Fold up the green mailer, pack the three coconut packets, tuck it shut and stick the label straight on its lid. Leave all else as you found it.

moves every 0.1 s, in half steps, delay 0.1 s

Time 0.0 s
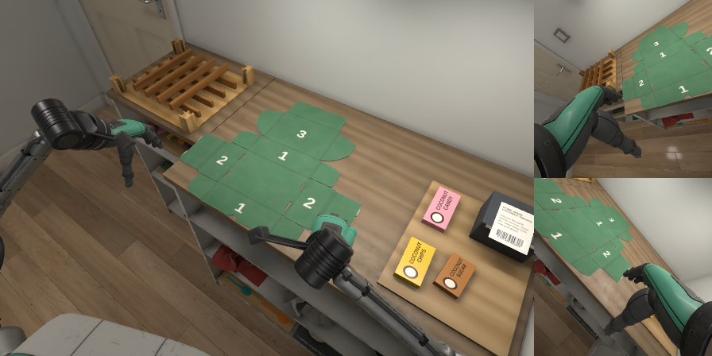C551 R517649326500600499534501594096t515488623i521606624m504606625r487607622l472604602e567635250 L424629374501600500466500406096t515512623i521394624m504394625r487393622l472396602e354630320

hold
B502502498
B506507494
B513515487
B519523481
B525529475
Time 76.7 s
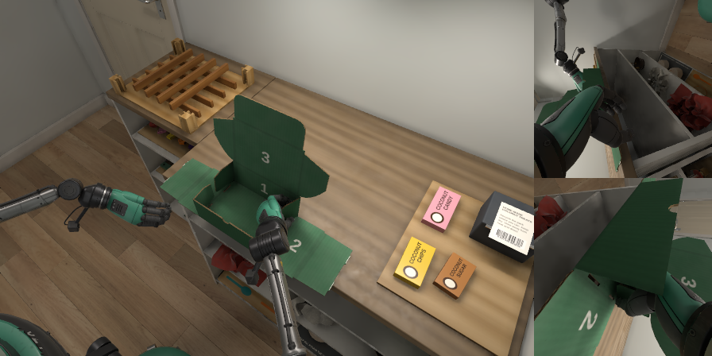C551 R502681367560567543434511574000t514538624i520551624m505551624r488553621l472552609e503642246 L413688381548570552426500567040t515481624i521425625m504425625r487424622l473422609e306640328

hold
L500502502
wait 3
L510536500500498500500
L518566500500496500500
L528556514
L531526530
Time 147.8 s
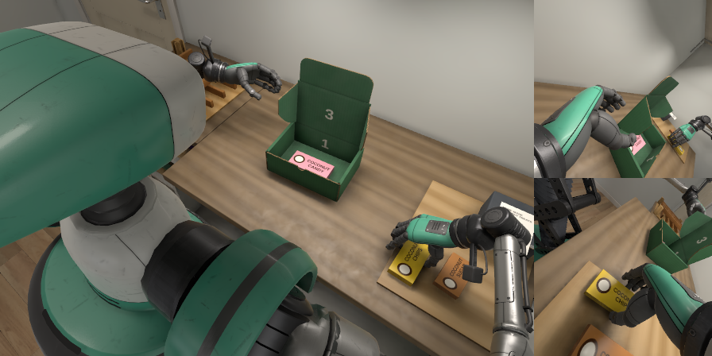C551 R573679338499600500418500558062t516510625i521597627m504577626r488583622l473586609e557620255 L493639449562527427423503436059t515490624i521416625m504416625r488415621l472413610e391639404

Rt499510499r500499500
Ri500499500
hold
Rt499508500m501492498
Rt500503500m500497500
R500498500t500499500i500501500m500501500r500501500
Rt500499500i500502500r500502500l500502500
Rt500498500i500503500m500502500r500503500
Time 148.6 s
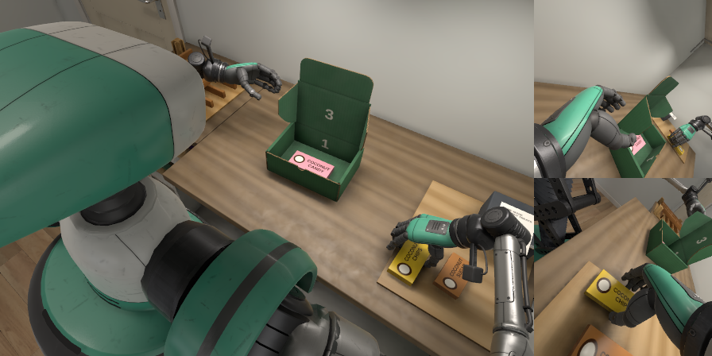C551 R573679338499600500418500558064t516508625i521596627m503578626r488583622l473585609e557620255 L493639449562527427423503436059t515490624i521416625m504416625r488415621l472413610e391639404

Rt500498500m500502500r500503500l501500500
Rt500498500m500503500r500503500l500502500
Rt500496500i500502500m500504500r500505500l500502500
Rt499496500i500503499m500508499r500506500l500503500
Rm501510499l500503499
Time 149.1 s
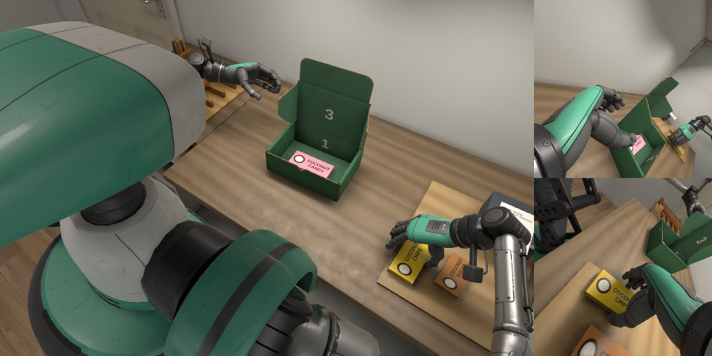C551 R573679338499600500418500558071t516505625i521600626m503583626r488588622l473589609e557620255 L493639449562527427423503436059t515490624i521416625m504416625r488415621l472413610e391639404

Ri500501499m501507499l500504499
hold
Rt500502500i500505499m500497500r500498500l500495501
Rt500504500i500503498m500495500r500496500l500492501
Rt500504500m500495500r500496500
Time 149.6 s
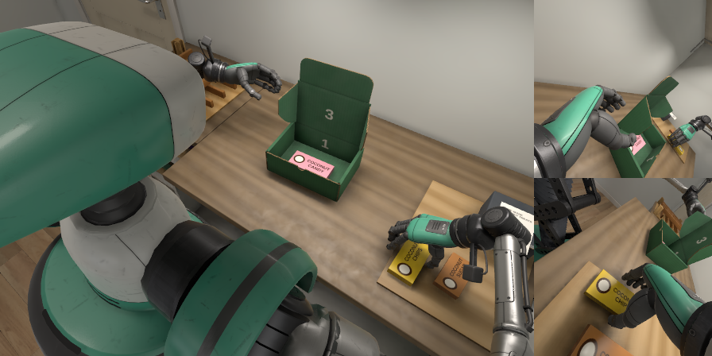C551 R573679338499600500418500558075t515504625i521598627m504589625r488590622l473588609e557620255 L493639449562527427423503436059t515490624i521416625m504416625r488415621l472413610e391639404

Rt500504500m500495500r500496500l499496500
Rt500504500i501503498m500495500r500495500l499495500
Rt500504500i501504498m500495500l500495500
Rt500504500i501509498m500495500r500495500l500495500
Rt500504500m500495500r500495500l500495500
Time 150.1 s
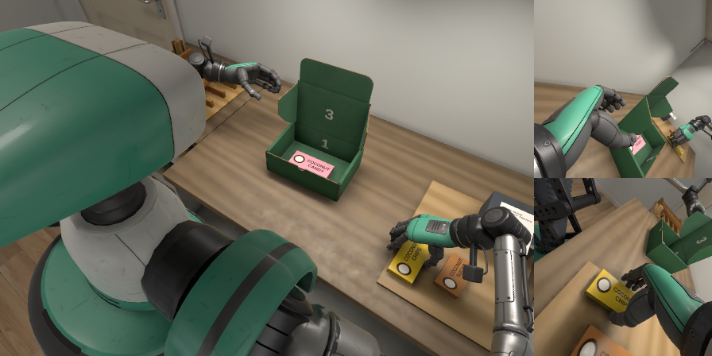C551 R573679338499600500418500558064t515510625i521595627m504581625r488584622l473580609e557620255 L493639449562527427423503436059t515490624i521416625m504416625r488415621l472413610e391639404

Rt499500500i500507498m500499500r500504500l500499501
Rt500505500i500501500l500512500
Rt500510499i500497501m500498499
Rt501513499i500495501m500497499
Rt500510499m500495499
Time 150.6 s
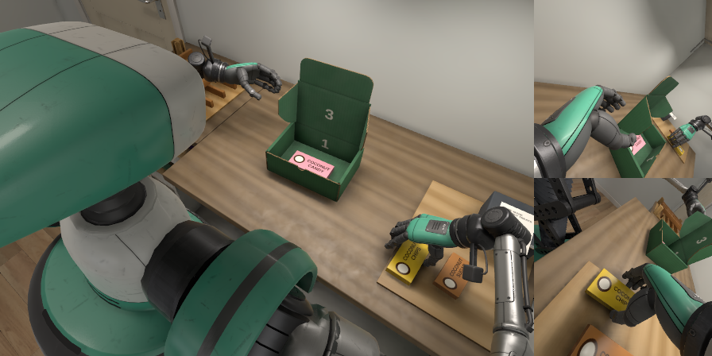C551 R573679338499600500418500558063t516513624i521600626m504582625r488586622l472589609e557620255 L493639449562527427423503436059t515490624i521416625m504416625r488415621l472413610e391639404

Rt500510499i500496501m500491499r500498500l500498500
Rm500490499l500497500
Rt499509499
hold
Ri500499500
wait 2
R500490500
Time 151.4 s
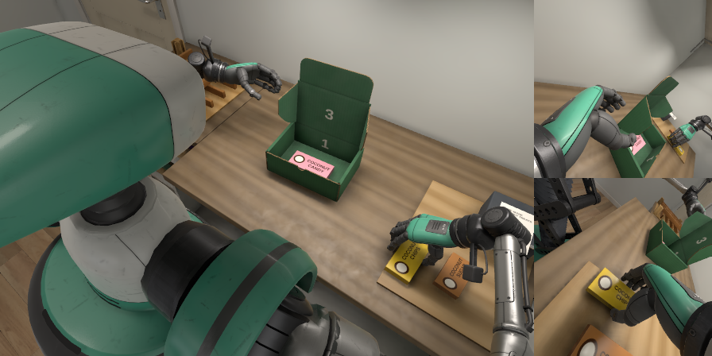C551 R573679338499600500418500558058t516515624i521594627m503582626r488585622l473586609e557620255 L493639449562527427423503436059t515490624i521416625m504416625r488415621l472413610e391639404

R500480500
R500470500
R500466498e505478495
R500470498e503482495
R500476500
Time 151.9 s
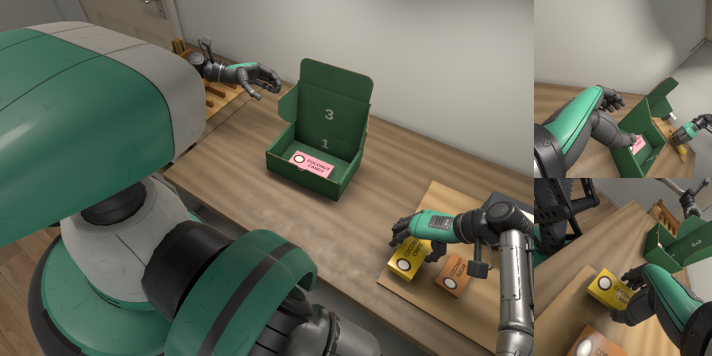C551 R573673338500600500418500558058t516515624i521594627m503582626r488585622l473586609e557617254 L493639449562527427423503436059t515490624i521416625m504416625r488415621l472413610e391639404

R498488500 L500500498
hold
R500498500
Rt498509499m501490498
hold
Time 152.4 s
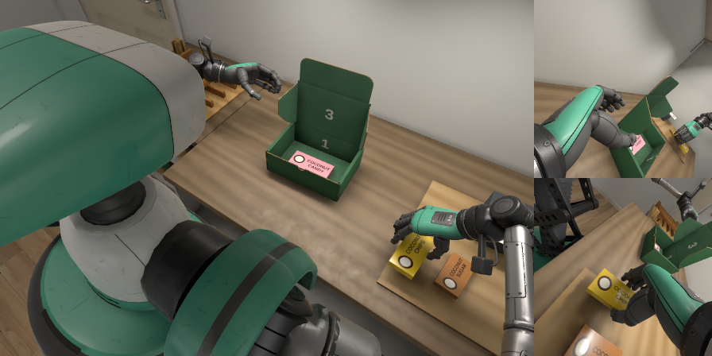C551 R573670338500600500418500558058t516515624i521594627m503582626r488585622l473586609e558616253 L493639449562527427423503436059t515490624i521416625m504416625r488415621l472413610e391639404

hold
R498472500500502500500
R495444505500504500500
R486428521500512500500
R474430539500522500500
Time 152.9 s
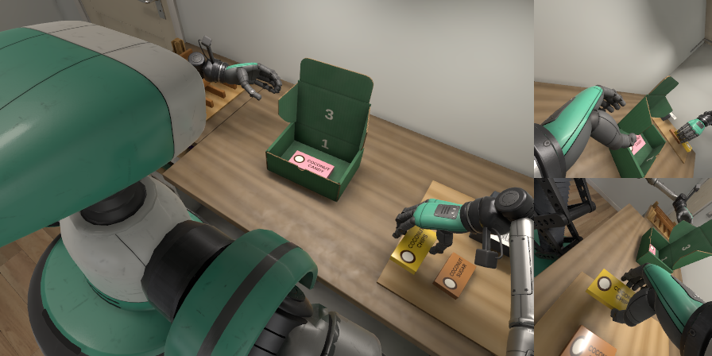C551 R573663339500600500420500560058t515515624i521594627m504582626r488585622l473586609e558615253 L493639449562527427423503436059t515490624i521416625m504416625r488415621l472413610e391639404

R464444557502540500500
R456462569502554500500
R452478576502566500500
R447488582502572500500
R439492583502574502500
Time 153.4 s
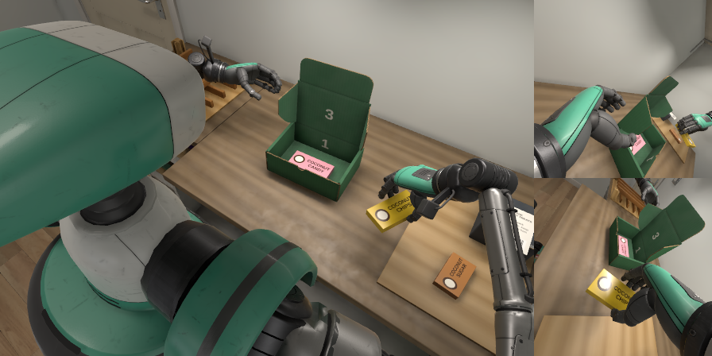C551 R562652356500600499454501589058t515515624i521594627m504582626r488585622l472586609e559613254 L493639449562527427423503436059t515490624i521416625m504416625r488415621l472413610e391639404

R429494586502574502500
R410500584502572500500
R396502583504570499500
R394502583504564499500
R400502586504554499500e480548640
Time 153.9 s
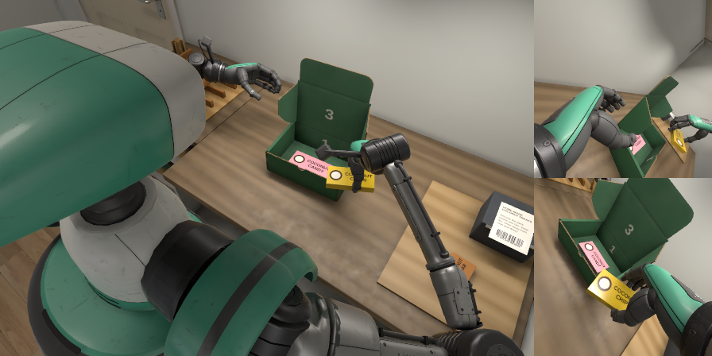C551 R540651377499600500518500598058t515515624i521594627m504582626r488585622l472586609e560623271 L493639449562527427423503436059t515490624i521416625m504416625r488415621l472413610e391639404

R421502587502534500500
R446502590500516500500
R474502584
R495504577
R508504562
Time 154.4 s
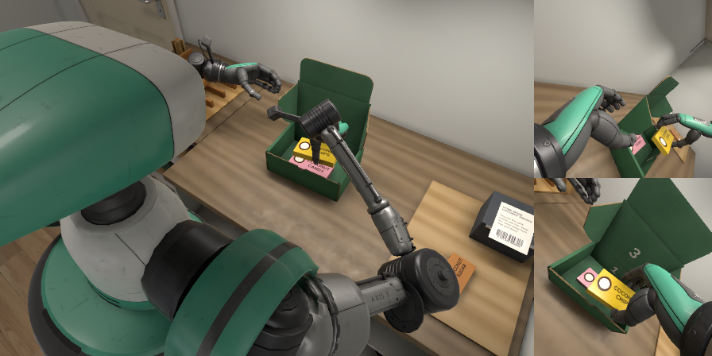C551 R525652400500600500539500592058t515515624i521594627m504582626r488585622l472586609e552631302 L493639449562527427423503436059t515490624i521416625m504416625r488415621l472413610e391640404

R512502546
R510500524
hold
hold
R500500498502500500500
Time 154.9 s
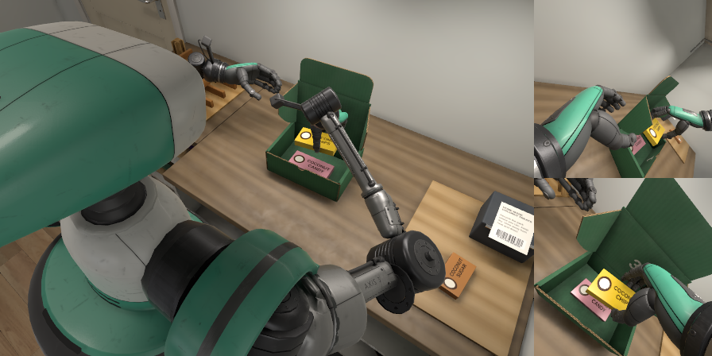C551 R526652408500600500538500592058t515515624i521594627m504582626r488585622l472586609e549630310 L493639449562527427423503436059t515490624i521416625m504416625r488415621l472413610e391640404

R500500500
R500504500
R498534500
R496566501
R496580501
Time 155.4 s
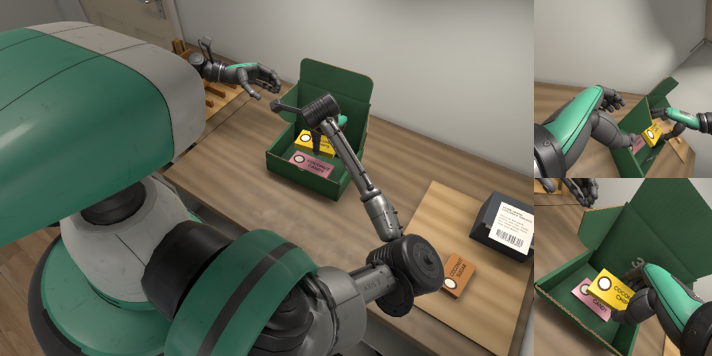C551 R526657409500600501538499592058t515515624i521594627m504582626r488585622l472586609e549631309 L493639449562527427423503436059t515490624i521416625m504416625r488415621l472413610e391640404

R498576502e491520488
R498562502
R500542500
R498528498
R500518500t499507500m501492499
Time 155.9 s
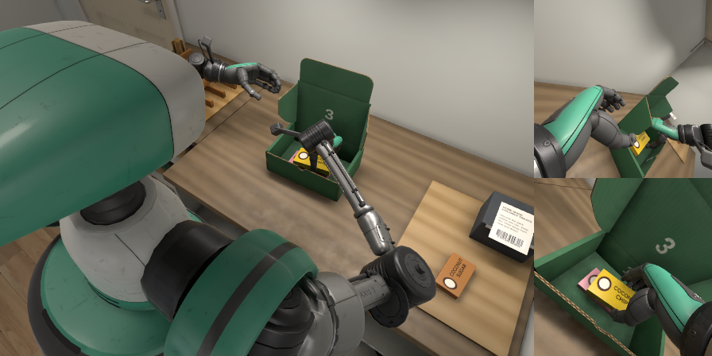C551 R525674409500600501538499592058t515515624i521594627m504582626r488585622l472586609e547637306 L493639449562527427423503436059t515490624i521416625m504416625r488415621l472413610e391639404

R500510500t500502500m500497500
R500504500t500499500m500501500r500501500
Ri500502500m500502500r500502500l500502500
Rt500499500i500503500m500502500r500503500l500503500
Rt500498500i500503500m500502500r500503500l501500500
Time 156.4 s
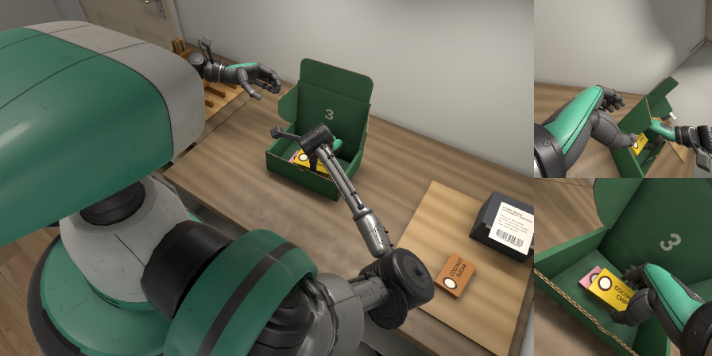C551 R526676409500600501538499592062t515513624i521595627m504584626r488586622l472588609e546638306 L493639449562527427423503436059t515490624i521416625m504416625r488415621l472413610e391639404

Rt500492500i500503499m500507500r500507500l500504499
Rt500488500i500506498m500510499r500507500l500507498
R500486498i500507498
R497460497500502500500
R496434493500504500500
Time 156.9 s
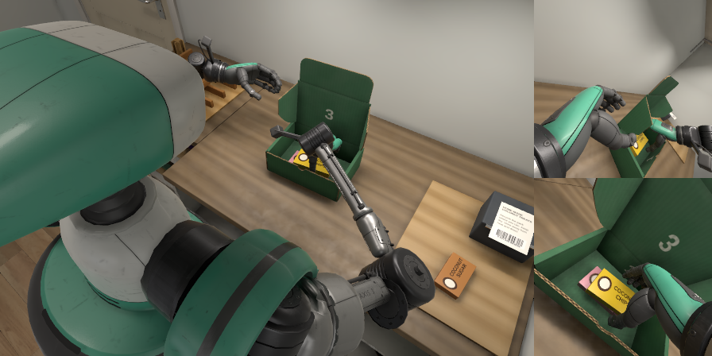C551 R525674409500600501538499592082t515501625i521603625m504594625r488594622l473594607e546638306 L493639449562527427423503436059t515490624i521416625m504416625r488415621l472413610e391639404

R493418487498506500500t500499500i500499500
R492422465i500497501
R491440430498498500500i500497501e530482460
R505462403500492500500i500496500
R532476395500488500500i500496500
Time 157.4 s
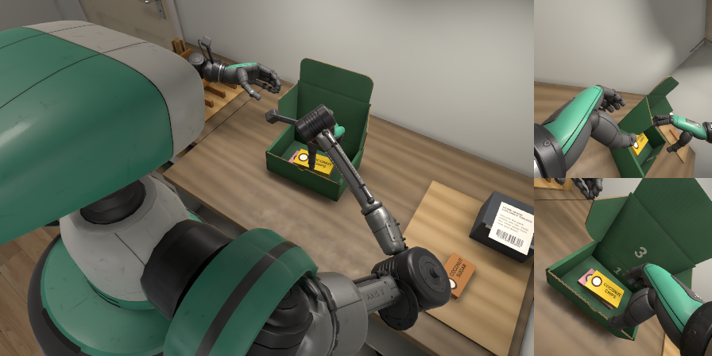C551 R524656398500600501540500592083t515500625i521601626m504594625r488594622l473594607e551633304 L493639449562527427423503436059t515490624i521416625m504416625r488415621l472413610e391639404

R559484399498486500500i500496500
R586492407496486501500i500497500
R602496414498482498500t500493500i500504500m500506500r500507500l499506497
R604498415499472496500t500490499i500508499m500510500r500510500l499508496
R597498413501460494500
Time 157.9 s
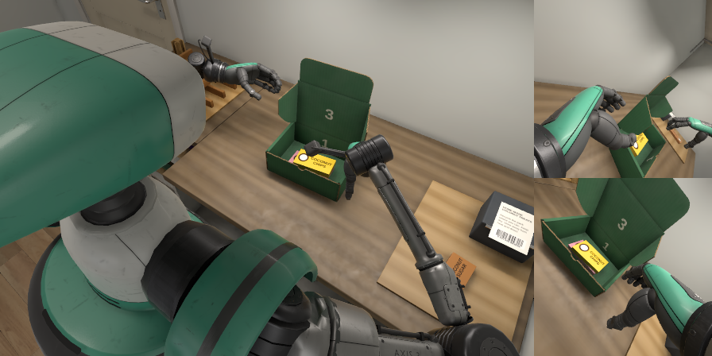C551 R544653374501600500526499597089t515495625i521600626m504598625r488599622l473596607e559625273 L493639449562527427423503436059t515490624i521416625m504416625r488415621l472413610e391639404

R592500410502448489500l499506497
R589502410501440487500
R585504411501438487500
R585504413503438487500
R585506413503438487500
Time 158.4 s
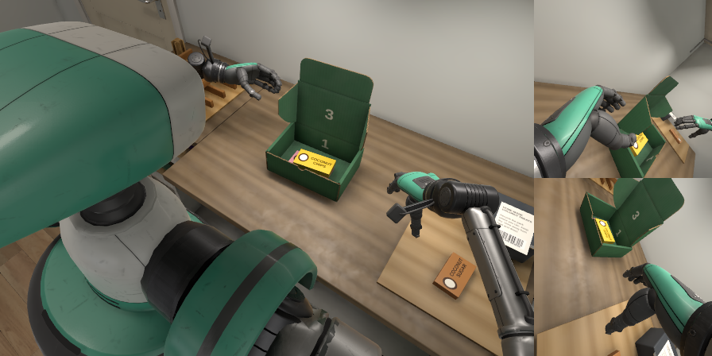C551 R568653350510599505476497597096t515490624i521604625m504604625r488604622l472602604e556603244 L493639449562527427423503436059t515490624i521416625m504416625r488415621l472413610e391639404

R580510417503440487500
R571518425502446489500
R560522437500454492500
R546522451501464494500
R531518464501474494500
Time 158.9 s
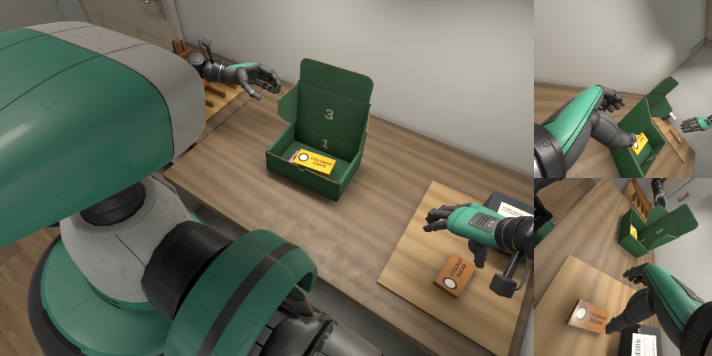C551 R588657331515598515434498575096t515490624i521604625m504604625r488604622l472602604e554596240 L493639449562527427423503436059t515490624i521416625m504416625r488415621l472413610e391639404

R513510483499486496500
hold
hold
hold
R504530499495500505500t500501500i500499500m500498500r500499500l500499500
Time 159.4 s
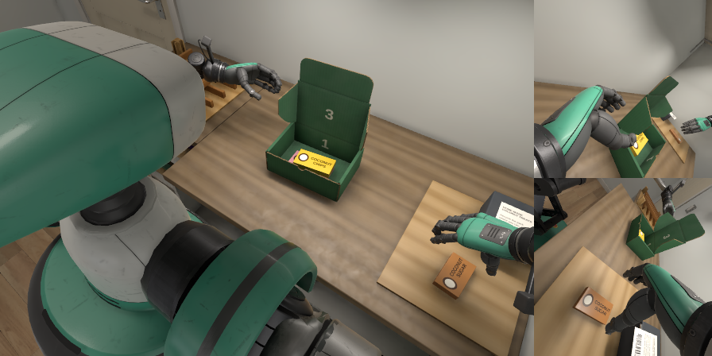C551 R591659328516597517428500569096t515490624i521604625m504604625r488604622l472602604e554597241 L493639449562527427423503436059t515490624i521416625m504416625r488415621l472413610e391639404

R505562497492498508500l500499500
R503574497l500501500
R502564500t500505500i500496500m500497500r500498500l500497501
R500550500t500508501i500493501m500494501r500496500l500496502
R498540500i500494500m500494500l500499500
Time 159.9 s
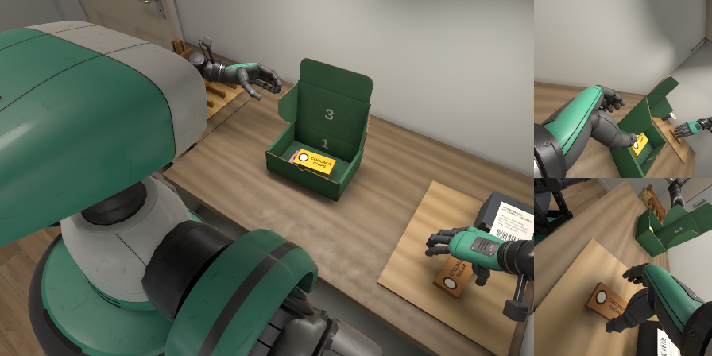C551 R592674328512598513427500568091t515494624i521600625m504601625r488602622l473598605e556605244 L493639449562527427423503436059t515490624i521416625m504416625r488415621l472413610e391639404

R500528500t500506500i500494500m500495500r500496500l500499501
R500520500t500505500i500495500m500495500r500496500l500496502
R500510500t500505500i500494500m500495500r500496500l500495502
Rt500505500i500495500m500495500r500496500
Rt500505500i500495500m500495500r500496500l500496501
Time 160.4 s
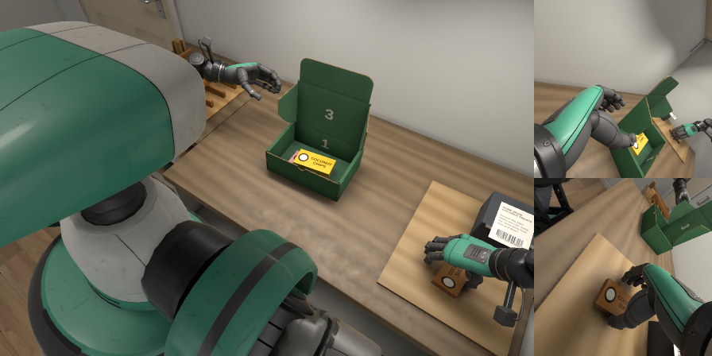C551 R592680328512598513427500568073t515502624i521590625m504592625r488596622l473592608e556608245 L493639449562527427423503436059t515490624i521416625m504416625r488415621l472413610e391639404

Rt500505500i500495500m500495500r500496500l500494501
Rt500505500i500495500m500495500r500496500l500494501
Rt500505500i500495500m500495500r500496500l500494500
Rt500505500i500495500m500495500r500496500
Rt500504500i500495500m500495500r500496500l499496500
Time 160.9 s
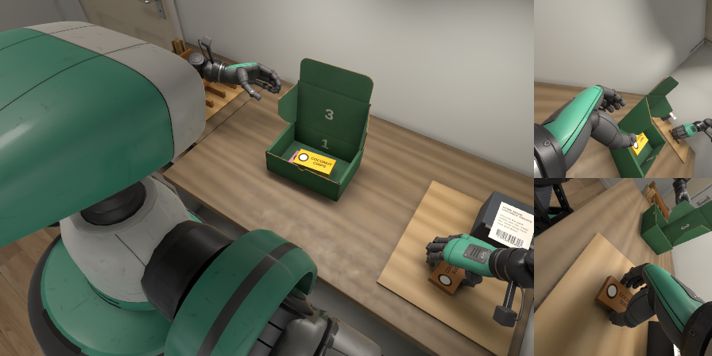C551 R591680328512598513427500568058t515510624i521582625m504584625r488589622l473583609e556608245 L493639449562527427423503436059t515490624i521416625m504416625r488415621l472413610e391639404

Rt500504500i500495500m500495500r500496500l499495500
Rt500504500i500495500m500495500r500495500l500495500
Rt500499500i500501500m500495500r500495500l500495500
Ri500501500m500495500r500495500l500495500
Rt500504500i500498500m500500499r500492500l500498500
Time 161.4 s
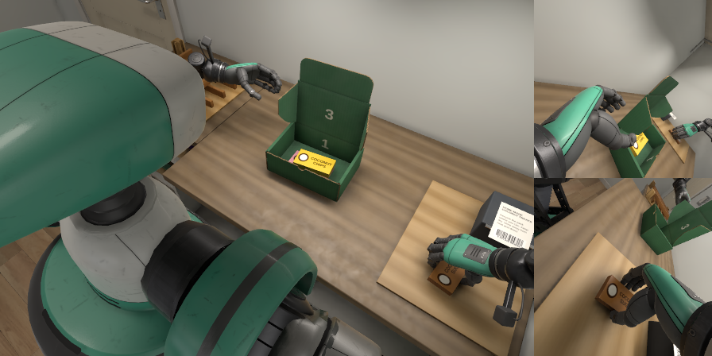C551 R591680328512598513427500568052t515511624i521579625m504577626r488582622l472576609e556608245 L493639449562527427423503436059t515490624i521416625m504416625r488415621l472413610e391639404

Rt501511499i500494499m500500499r500491500
Rt501516498i500492499m500499499
Rm500497499r500498499
Ri500492499m500496499r500497499l500499500
Rt499513499m500496500
Rr500498500
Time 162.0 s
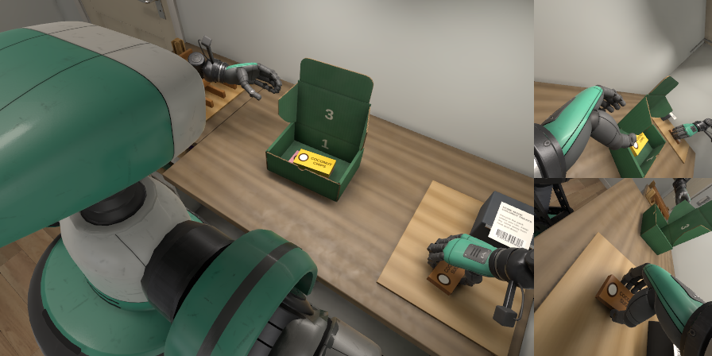C551 R591680328512598513427500568049t516513624i521578625m504577625r488576622l473574609e556608245 L493639449562527427423503436059t515490624i521416625m504416625r488415621l472413610e391639404

hold
hold
hold
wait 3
R500478498
R500454500
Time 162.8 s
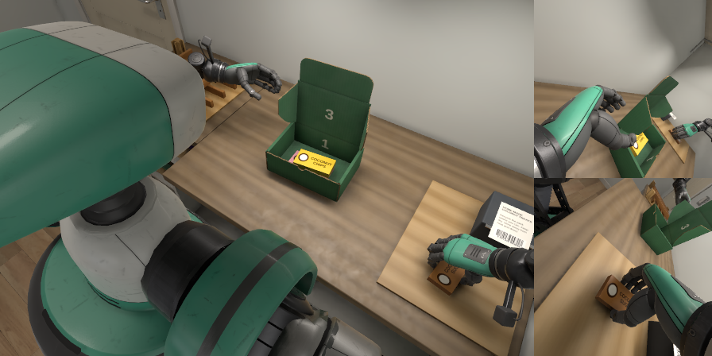C551 R591680328512598513427500568049t515513624i521577625m504577625r488576622l473574609e556608245 L493639449562527427423503436059t515490624i521416625m504416625r488415621l472413610e391639404

R495434505500502500500
R487428513498506500500
R477422528500512500500
R466422540500518502500
R451434556500528502500
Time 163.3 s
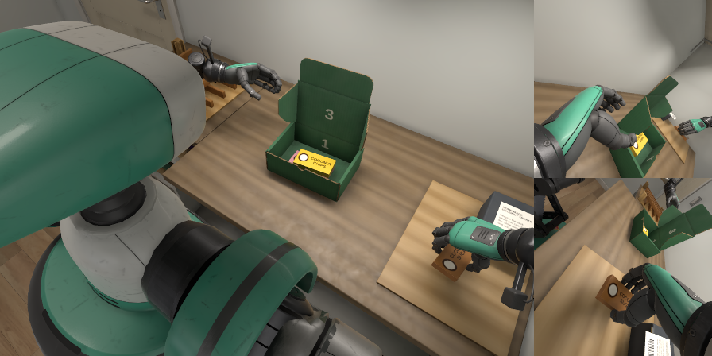C551 R589663330513598512430500572049t515513624i521577625m504577625r488575622l473574609e555602243 L493639449562527427423503436059t515490624i521416625m504416625r488415621l472413610e391639404

R436452572500538500500
R419474586500548500500
R409488596502554500500e512528526
R404494601502556500500r500498500e519550547
R402492604502556502500e523570575
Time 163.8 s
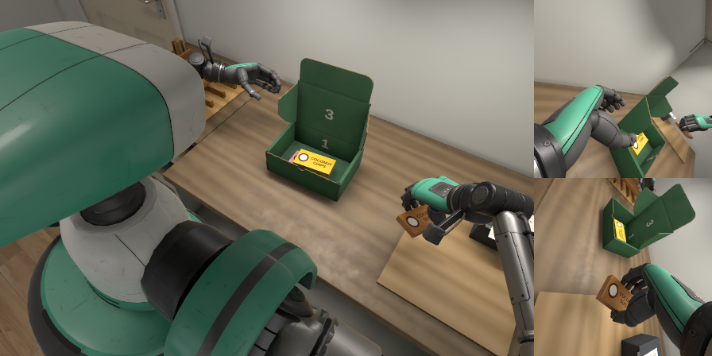C551 R571653350516599505461501592049t514513624i521577625m504578626r488574622l473574609e556603245 L493639449562527427423503436059t515490624i521416625m504416625r488415621l472413610e391639404

R401496600502558502500
R399498596502562500500r500498500
R393500591502566500500
R390500586502566500500
R396502583502560498500
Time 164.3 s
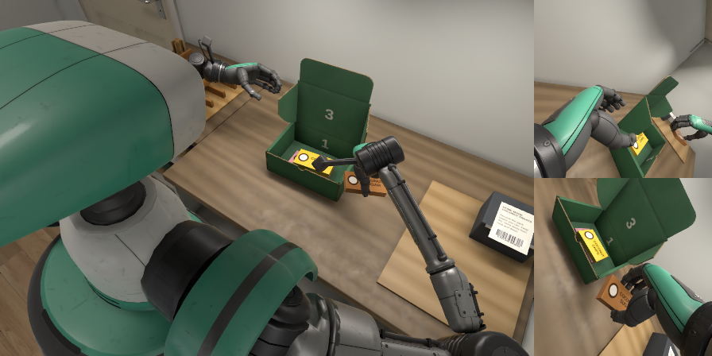C551 R545652375516599497514501599049t514513624i521577625m504578626r488572622l473574609e560624274 L493639449562527427423503436059t515490624i521416625m504416625r488415621l472413610e391639404

R406504583502550498500e452532660
R425504585500532500500e450512634
R450504587500514500500e454500605
R476502583e461492574
R496504575e471488554
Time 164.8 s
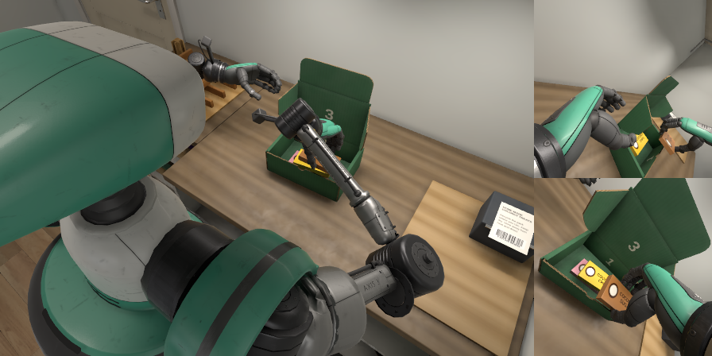C551 R523652397515599491550500587049t514513624i521577625m504578626r488572622l473574609e548631311 L493639449562527427423503436059t515490624i521416625m504416625r488415621l472413610e391640404

R509502559
R514504544
R512500524
R504500507
hold
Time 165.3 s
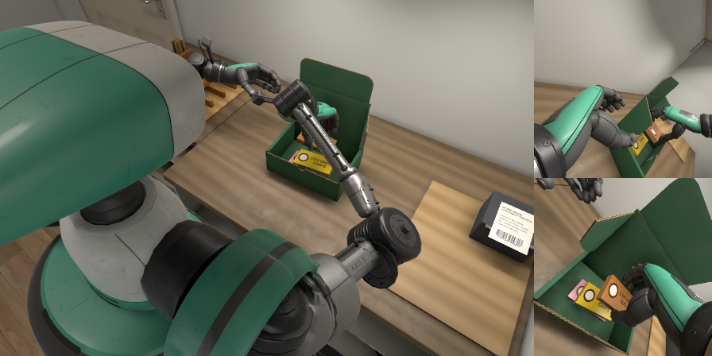C551 R523653412515598491549500587049t514513624i521577625m504578626r488572622l473574609e543629321 L493639449562527427423503436059t515490624i521416625m504416625r488415621l472413610e391639404

hold
hold
R498532500497500495500
R496562501493498489500
R494570499493498487500
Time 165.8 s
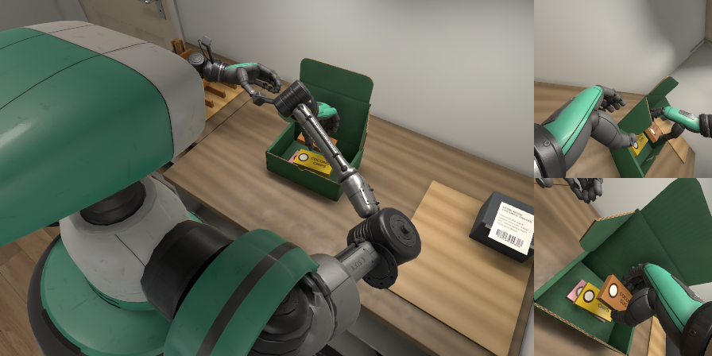C551 R523655412516598491549500587049t514513624i521577625m504578626r488572622l473574609e542629321 L493639449562527427423503436059t515490624i521416625m504416625r488415621l472413610e391639404

R494558501495498489500
R496544501
R498530500t501510499i499494500
R500520498500500498500t500503500i500498500m500499500r500499500
R500514498t500499500i500501500m500501500r500501500l500501500
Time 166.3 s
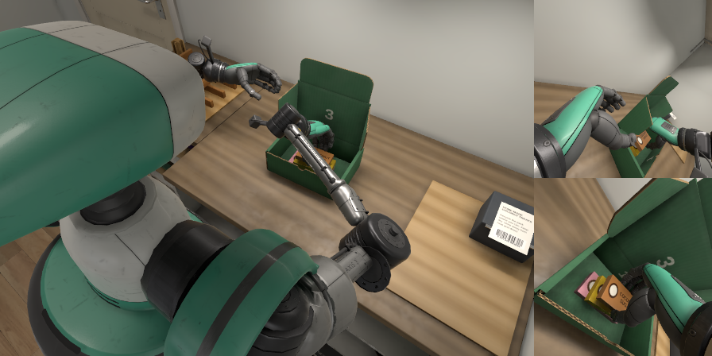C551 R523670412524596488548499588049t515513624i521577625m504578626r488572622l473574609e539634321 L493639449562527427423503436059t515490624i521416625m504416625r488415621l472413610e391639404

R500506500t500499500i500501500m500502500r500502500l500502500
R500502500t500499500i500502500m500502500r500503500l500503500
Rt500498500i500502500m500503500r500504500l500503500
Rt500495500i500505500m500506500r500508500l500507500
Rt500493500i500509500m500509500r500517499l500515499
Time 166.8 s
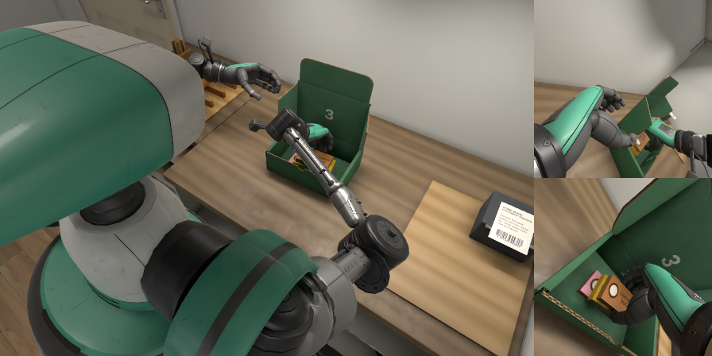C551 R522672412525596487548499588054t515511625i521580626m504580626r488575622l473577609e539634320 L493639449562527427423503436059t515490624i521416625m504416625r488415621l472413610e391639404

Rr500513500
Rr500507500l500507499
R502488498500500502500t501500500
R503464495503498505500e514486497
R504446491507496515500r500499500e525484484
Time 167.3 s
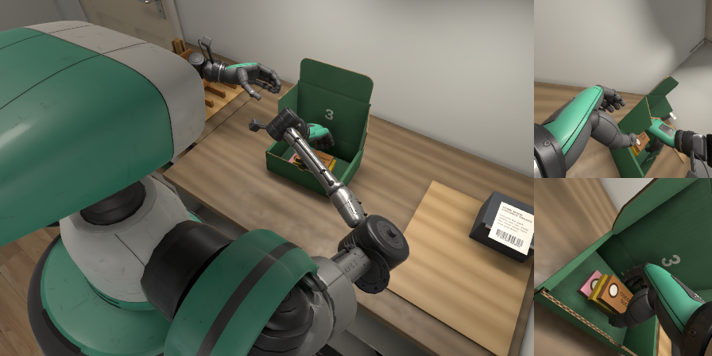C551 R523671412524596487548499588070t515504625i521589626m504589626r488590622l473591608e539634320 L493639449562527427423503436059t515490624i521416625m504416625r488415621l472413610e391639404

R508442480512494528500
R511446459516492533500
R510454434514490528500
R509464412508488517500
R516474398502486508500
